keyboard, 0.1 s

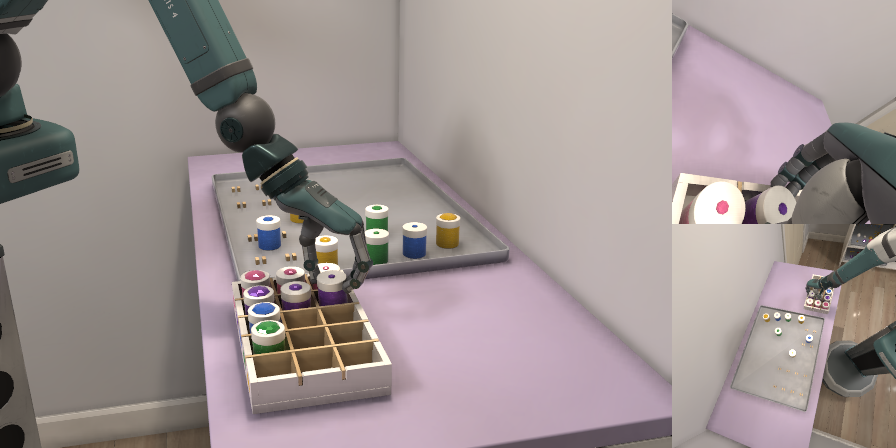R -10 432 902, 0 100 0, 93 0 -37, 33, tips 15 19 125, 21 67 125, 5 68 126. Base. Camera 504, -1 37 93, 100 2 0

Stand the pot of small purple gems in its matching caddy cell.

> f3 x15
